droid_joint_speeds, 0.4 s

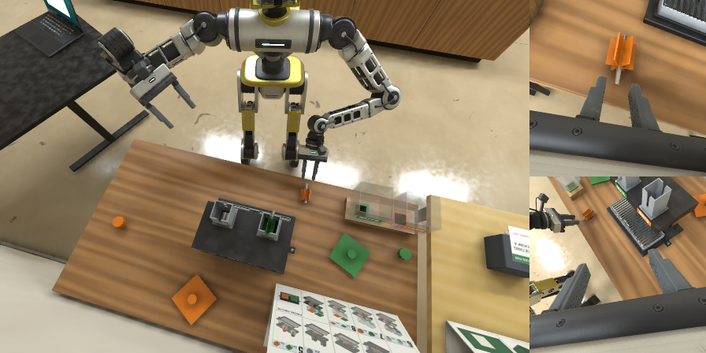R joints 48 60 -2 117 102 -98 -7, 401 -255 378, 41 58 -71, 82 -58 0, 78. L joints 32 49 -66 125 7 -71 70, 438 161 51, 71 -7 -71, -9 -100 0, 31. Torso joints 367. Base. Camera 814 6 933, -38 -2 -92, -4 100 -1

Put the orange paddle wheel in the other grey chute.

[0.00, 0.00, 0.00, 0.00, 0.00, 0.00, 0.00, 0.29, 0.01, -0.12, -0.01, -0.30, -0.02, 0.18, -0.05, 0.72, 0.000, 0.000, 0.000, 0.000]
